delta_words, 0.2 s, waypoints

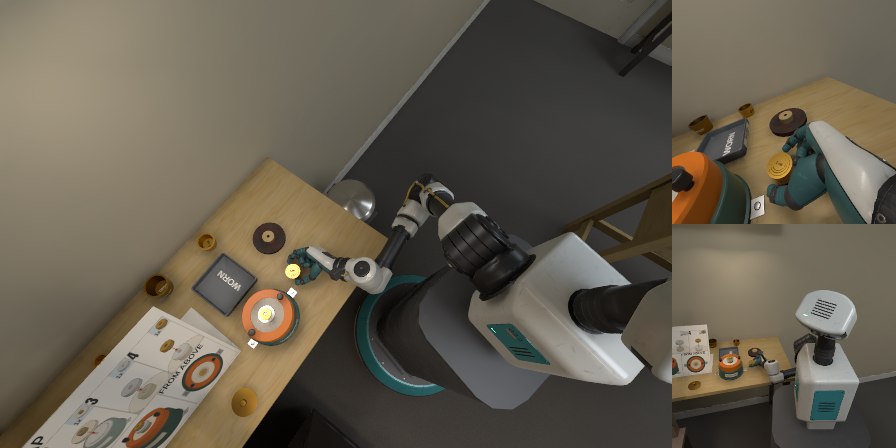R -99 905 193, -75 57 -33, -40 0 92, 34, tips 15 13 124, 15 81 125, 6 43 74, -10 40 66, -22 39 59. Base. Camera 1792, 2 94 35, 100 -2 0

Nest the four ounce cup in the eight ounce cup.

R left 1 tipaway 0 close 3t500506500i500494500m500500500r500500500l500500500 B500500500
